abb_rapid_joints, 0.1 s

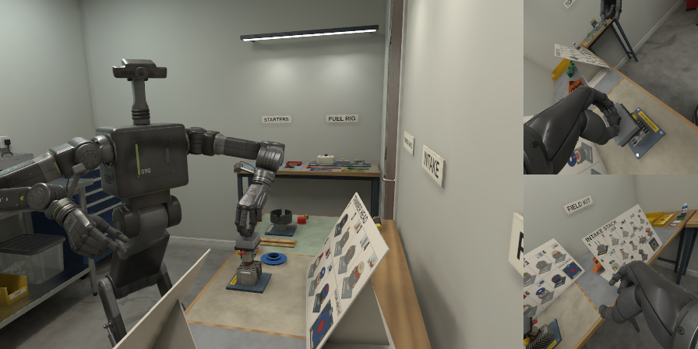R joints -8 74 5 123 56 -36 90, 464 -312 1100, 41 71 -57, 86 -50 -1, 28, tips 15 17 124, 15 77 125, 6 44 74, -10 40 66, -21 39 59. L joints 80 31 -79 84 97 -60 -25, 517 39 1047, -1 -3 -100, -29 96 -2, 20, tips 14 -29 124, 23 -65 125, 6 -64 124, -10 -42 56, -22 -41 52. Torso joints 383. Base. Camera 1265 -633 1420, -70 69 -20, 70 71 -3
T_ROB_R: MoveAbsJ [-7.9,74.4,5.3,122.7,55.5,-35.6,89.7], vmax, fine, tool0;
T_ROB_R: g_MoveTo 28.3;
T_ROB_R: Set_thumb [15.0,16.9,124.2];
T_ROB_R: Set_index [15.1,76.6,125.3];
T_ROB_R: Set_middle [6.3,43.7,74.0];
T_ROB_R: Set_ring [-9.9,40.2,65.7];
T_ROB_R: Set_little [-21.3,39.0,59.4];
T_ROB_L: MoveAbsJ [79.9,30.7,-78.7,83.6,96.7,-59.8,-25.3], vmax, fine, tool0;
T_ROB_L: g_MoveTo 19.9;
T_ROB_L: Set_thumb [14.3,-29.4,124.0];
T_ROB_L: Set_index [23.5,-64.8,124.8];
T_ROB_L: Set_middle [5.5,-63.7,124.4];
T_ROB_L: Set_ring [-10.2,-42.0,56.4];
T_ROB_L: Set_little [-21.6,-41.1,51.6];
Set_torso [383.2];
Set_base [0.0,0.0,0.0];

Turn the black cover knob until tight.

T_ROB_R: MoveAbsJ [-8.1,74.5,5.6,122.7,55.7,-35.6,89.7], vmax, fine, tool0;
T_ROB_R: g_MoveTo 28.1;
T_ROB_R: Set_thumb [15.1,16.9,124.3];
T_ROB_R: Set_index [14.6,76.7,125.2];
T_ROB_R: Set_middle [6.3,43.6,73.6];
T_ROB_R: Set_ring [-10.0,40.2,65.5];
T_ROB_R: Set_little [-20.6,38.9,59.2];
T_ROB_L: MoveAbsJ [80.0,23.7,-76.3,68.6,110.4,-74.3,-59.8], vmax, fine, tool0;
T_ROB_L: g_MoveTo 4.0;
T_ROB_L: Set_thumb [15.5,-44.7,119.9];
T_ROB_L: Set_index [22.4,-56.1,122.0];
T_ROB_L: Set_middle [5.5,-57.5,121.9];
T_ROB_L: Set_ring [-10.6,-42.3,55.7];
T_ROB_L: Set_little [-21.2,-41.2,51.6];
Set_base [-0.1,-0.1,0.0];
